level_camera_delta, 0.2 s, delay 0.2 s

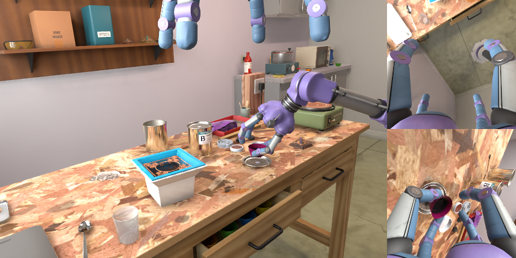R 189 347 918, -55 77 33, -11 -46 88, 65, tips 0 -44 179, 39 0 178, 0 41 178, -45 4 180. L 52 -10 395, 0 100 0, 53 0 85, 195, tips 0 110 179, 110 0 179, 0 -110 179, -110 0 179. Camera 421, -2 30 96, 100 5 0

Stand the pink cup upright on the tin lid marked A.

R500523500500500500496t500504499i500500500m500499500r505496499
